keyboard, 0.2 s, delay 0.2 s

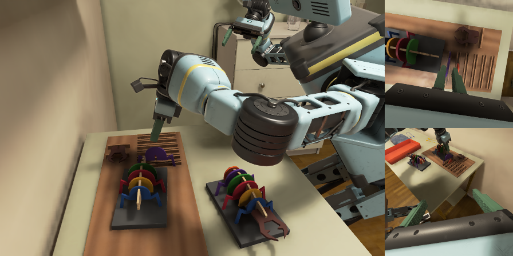R 181 251 1098, -45 60 -66, -87 -13 47, 110. L -101 402 678, -32 95 -3, -5 1 100, 15. Base. Camera 519, 0 49 87, 100 -1 0

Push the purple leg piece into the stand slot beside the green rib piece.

L> a1 f19
